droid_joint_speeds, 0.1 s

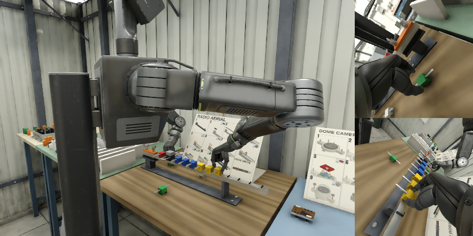R joints 85 31 -111 102 116 -43 -62, 397 -10 117, -1 2 -100, -41 91 2, 9, tips 14 25 104, 13 56 105, 5 38 53, -8 36 47, -18 35 42. L joints 87 67 -129 91 124 -71 -154, 342 355 47, 8 -19 -98, 92 40 0, 26, tips 12 -12 105, 12 -66 105, 5 -36 62, -8 -34 55, -18 -33 50. Torso joints 833. Base. Camera -86 -640 454, 42 89 -17, 90 -43 -1

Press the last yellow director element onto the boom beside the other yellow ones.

[0.00, 0.00, 0.00, 0.00, 0.00, 0.00, 0.00, 1.00, 0.000, 0.000, 0.000, 0.000, 0.000, 0.000, 0.000, 0.000, 0.000, 0.000, 0.000, 0.000, 0.000, 0.000, 0.000, 0.00, 0.00, 0.00, 0.00, 0.00, 0.00, 0.00, 0.67, 0.000, 0.000, 0.000, 0.000, 0.000, 0.000, 0.000, 0.000, 0.000, 0.000, 0.000, 0.000, 0.000, 0.000, 0.000, 0.000, 0.000, 0.000, 0.00]
